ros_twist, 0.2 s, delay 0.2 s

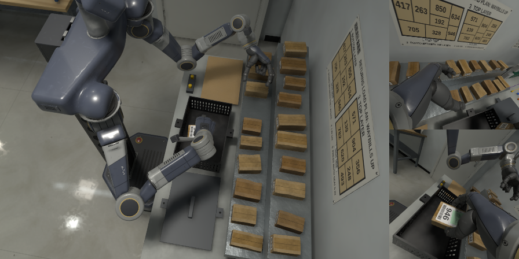R 370 -72 214, -7 19 -98, -5 98 20, 56, tips 14 11 124, 24 82 126, 6 82 125, -10 43 56, -22 42 51. L 565 138 330, -6 -77 -63, -100 2 7, 78, tips 14 0 124, 24 -93 126, 6 -93 126, -10 -40 66, -22 -39 60. Base. Camera 448 -649 1312, -8 47 -88, 98 18 0

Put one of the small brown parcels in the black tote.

right_twist: {linear: {x: -0.055, y: -0.013, z: -0.108}, angular: {x: -0.30, y: 0.33, z: -0.17}}
right_gripper: {position: 0.041}
right_thumb: {thumb_x: 0.000, thumb_y: 0.000, thumb_z: 0.000}
right_index: {index_x: 0.000, index_y: 0.000, index_z: 0.000}
right_middle: {middle_x: 0.000, middle_y: 0.000, middle_z: 0.000}
right_ring: {ring_x: 0.000, ring_y: 0.000, ring_z: 0.000}
right_little: {little_x: 0.000, little_y: 0.000, little_z: 0.000}
left_twist: {linear: {x: -0.103, y: 0.101, z: -0.016}, angular: {x: 0.08, y: -0.55, z: -0.44}}
left_gripper: {position: 0.078}
left_thumb: {thumb_x: 0.000, thumb_y: 0.000, thumb_z: 0.000}
left_index: {index_x: 0.000, index_y: 0.000, index_z: 0.000}
left_middle: {middle_x: 0.000, middle_y: 0.000, middle_z: 0.000}
left_ring: {ring_x: 0.000, ring_y: 0.000, ring_z: 0.000}
left_little: {little_x: 0.000, little_y: 0.000, little_z: 0.000}
cmd_vel: {linear: {x: 0.000, y: 0.000}, angular: {z: 0.00}}
